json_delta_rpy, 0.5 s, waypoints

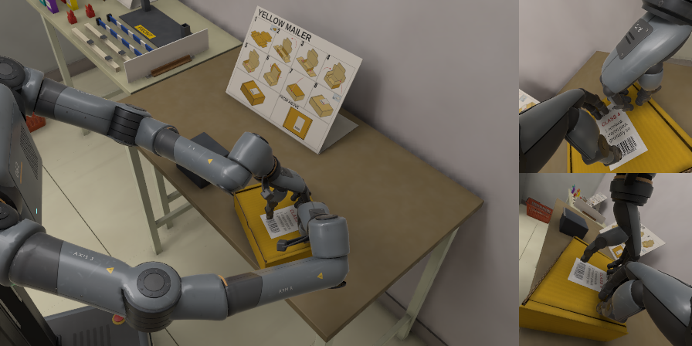R 682 -178 909, 5 15 -99, 22 96 16, 5, tips 18 37 124, 25 58 125, 6 58 125, -14 59 121. L 654 -107 924, -13 -2 -99, -98 -12 13, 63, tips 17 -7 123, 27 -86 124, 6 -86 124, -16 -86 121. Base. Camera 378 -811 1833, 20 66 -72, 96 -29 0

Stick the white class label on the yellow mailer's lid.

{"right": {"position": {"x": -0.8, "y": -6.3, "z": -13.4}, "rotation": {"roll": -0.4, "pitch": 0.4, "yaw": 0.0}, "grip": 0.29, "thumb": {"thumb_x": -3.2, "thumb_y": -22.1, "thumb_z": 2.1}, "index": {"index_x": -0.1, "index_y": -0.5, "index_z": 0.0}, "middle": {"middle_x": 0.0, "middle_y": 0.2, "middle_z": 0.1}, "ring": {"ring_x": -0.3, "ring_y": -0.1, "ring_z": 0.0}}, "left": {"position": {"x": -68.8, "y": -4.4, "z": 0.4}, "rotation": {"roll": 0.2, "pitch": 0.2, "yaw": 0.0}, "grip": 0.65, "thumb": {"thumb_x": -0.1, "thumb_y": -0.2, "thumb_z": 0.0}, "index": {"index_x": -0.2, "index_y": 0.8, "index_z": 0.0}, "middle": {"middle_x": 0.0, "middle_y": 0.1, "middle_z": 0.1}, "ring": {"ring_x": 0.2, "ring_y": -0.2, "ring_z": 0.0}}, "base": {"forward": 0.1, "left": 0.0, "turn_left": 0.0}}
